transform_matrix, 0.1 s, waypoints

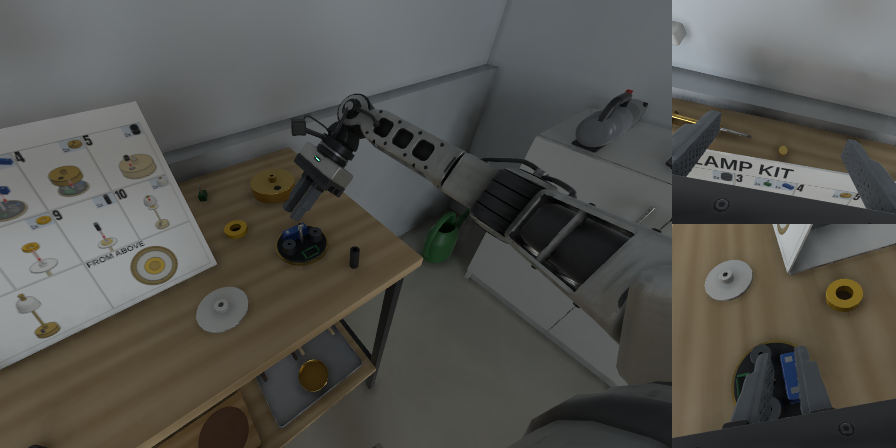R 533 -106 877, -15 69 -71, 98 22 0, 21. L 608 298 1139, 74 19 -64, 25 -97 0, 110. Base. Head -21 44. Camera 117 -30 1234, 67 -26 -69, -37 -93 0
right matrix: -0.154 0.976 -0.151 0.533 0.692 0.216 0.689 -0.106 0.705 0.001 -0.709 0.877; gripper: 0.021
left matrix: 0.624 0.247 0.742 0.608 0.160 -0.969 0.189 0.298 0.765 0.001 -0.644 1.139; gripper: 0.110
base: 0.000 0.000 0.000
head: -0.374 0.760

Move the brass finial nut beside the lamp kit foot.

right matrix: 0.008 1.000 0.005 0.495 0.708 -0.010 0.707 -0.110 0.707 -0.002 -0.708 0.920
left matrix: 0.624 0.242 0.743 0.607 0.155 -0.970 0.186 0.298 0.766 -0.001 -0.643 1.139
head: -0.371 0.760
